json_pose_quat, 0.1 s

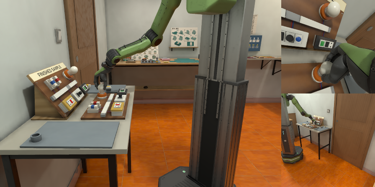R 367 -508 881, -1 1 -100, 31 -95 -1, 37, tips 15 20 124, 24 71 125, 6 72 125, -10 41 64. Base. Camera 901 622 1200, -57 -77 -28, -80 60 -1
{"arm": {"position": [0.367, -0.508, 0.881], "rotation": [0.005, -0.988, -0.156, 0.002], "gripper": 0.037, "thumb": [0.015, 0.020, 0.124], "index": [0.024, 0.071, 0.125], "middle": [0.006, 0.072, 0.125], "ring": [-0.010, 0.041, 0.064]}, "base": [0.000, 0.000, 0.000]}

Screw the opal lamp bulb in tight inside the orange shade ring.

{"arm": {"position": [0.366, -0.509, 0.882], "rotation": [0.007, -0.990, -0.143, 0.003], "gripper": 0.021, "thumb": [0.017, 0.048, 0.116], "index": [0.022, 0.058, 0.122], "middle": [0.006, 0.057, 0.120], "ring": [-0.010, 0.041, 0.061]}}
